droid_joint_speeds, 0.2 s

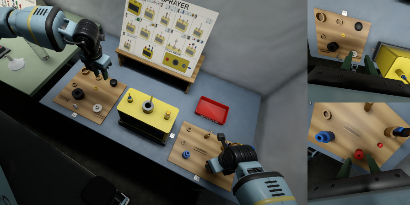R joints 113 72 -110 105 82 -68 -14, 441 -419 63, 0 0 -100, 76 -66 0, 45. L joints 124 40 -100 103 -86 84 -113, 501 183 197, -1 0 -100, 7 -100 0, 35. Torso joints 407. Base. Camera 222 -203 769, 43 19 -88, 49 -87 6

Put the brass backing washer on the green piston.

[-0.03, -0.02, -0.01, -0.02, 0.00, 0.02, 0.00, 0.59, -0.19, 0.41, -0.19, -0.03, -0.21, -0.23, -0.43, 0.68, 0.009, 0.000, 0.000, 0.00]
